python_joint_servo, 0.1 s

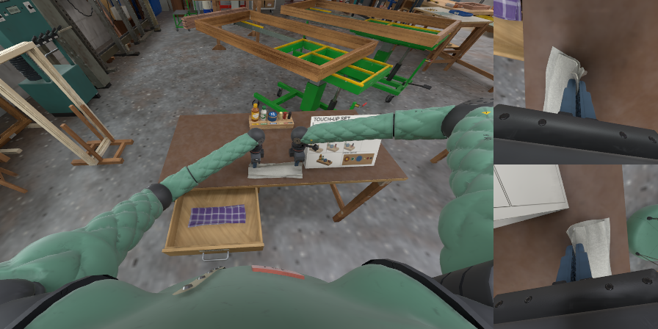R joints 83 48 -118 100 -104 66 -32, 718 -322 891, -5 -13 -99, -100 2 5, 3. L joints 42 14 -61 89 45 -100 149, 717 -80 891, -5 0 -100, 100 -1 -5, 4. Torso joints 888. Base. Head -3 52. Camera 143 -8 1640, 61 -3 -79, -5 -100 0
right.servo_j([1.447, 0.835, -2.056, 1.739, -1.819, 1.158, -0.551])
right.gripper.move(0.003)
left.servo_j([0.732, 0.237, -1.066, 1.560, 0.780, -1.751, 2.596])
left.gripper.move(0.004)
torso.move(0.888)
base.move(0.000, 0.000, 0.000)
head.move(-0.049, 0.899)

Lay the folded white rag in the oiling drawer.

right.servo_j([1.500, 0.869, -2.046, 1.803, -1.825, 1.193, -0.534])
right.gripper.move(0.005)
left.servo_j([0.756, 0.245, -1.051, 1.623, 0.790, -1.800, 2.625])
left.gripper.move(0.005)
base.move(0.000, 0.000, 0.001)
